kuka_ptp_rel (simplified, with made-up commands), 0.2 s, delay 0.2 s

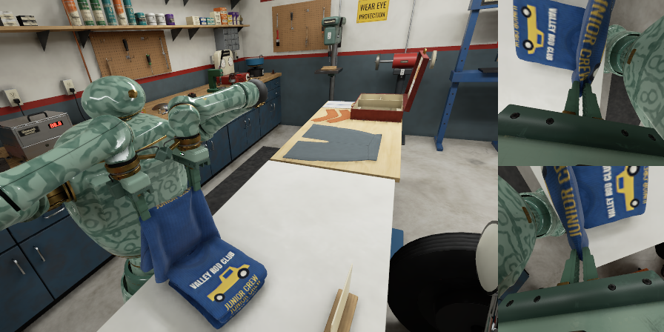R joints 120 33 -76 124 -105 121 -35, 354 -95 266, -1 5 -100, 100 0 -1, 8. L joints 134 29 -90 123 153 -103 35, 351 67 265, 0 -5 -100, -100 0 0, 8. Torso joints 238. Base. Camera 907 -277 631, -62 64 -45, 75 66 -8

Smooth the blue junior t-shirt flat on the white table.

R: PTP_REL {A1 0.02, A2 0.23, A3 -0.61, A4 -0.74, A5 -0.36, A6 -0.11, A7 -1.05}
R: GRIP(8.3)
L: PTP_REL {A1 -0.29, A2 -0.34, A3 -0.17, A4 -0.87, A5 -0.23, A6 -0.23, A7 -0.42}
L: GRIP(7.9)
